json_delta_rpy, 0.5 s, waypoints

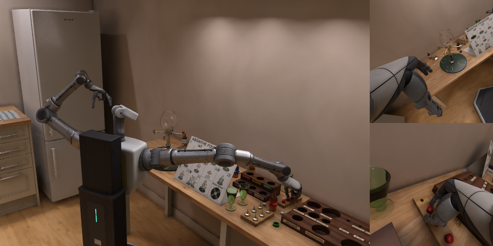R 412 -941 838, 26 2 -97, 9 -100 0, 16, tips 15 28 134, 16 74 136, 6 47 80, -11 44 71. L 343 351 1223, -9 -15 -98, -85 53 0, 99, tips 9 6 133, 26 -109 135, 7 -109 135, -11 -44 72. Base. Camera -1350 -1042 1782, 87 39 -30, 42 -91 3

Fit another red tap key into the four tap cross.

{"right": {"position": {"x": 0.1, "y": -0.1, "z": 0.0}, "grip": 0.03, "thumb": {"thumb_x": 1.7, "thumb_y": 9.2, "thumb_z": 0.0}, "index": {"index_x": 1.2, "index_y": -9.6, "index_z": 0.1}, "middle": {"middle_x": -0.1, "middle_y": 0.1, "middle_z": 0.0}, "ring": {"ring_x": 0.0, "ring_y": 0.0, "ring_z": 0.1}}, "left": {"position": {"x": 0.1, "y": -0.1, "z": 0.0}, "rotation": {"roll": -0.1, "pitch": 0.0, "yaw": 0.0}, "thumb": {"thumb_x": -0.5, "thumb_y": 0.6, "thumb_z": 0.0}, "index": {"index_x": 0.1, "index_y": 0.0, "index_z": 0.0}, "middle": {"middle_x": 0.0, "middle_y": 0.2, "middle_z": 0.0}, "ring": {"ring_x": 0.0, "ring_y": 0.0, "ring_z": 0.1}}}
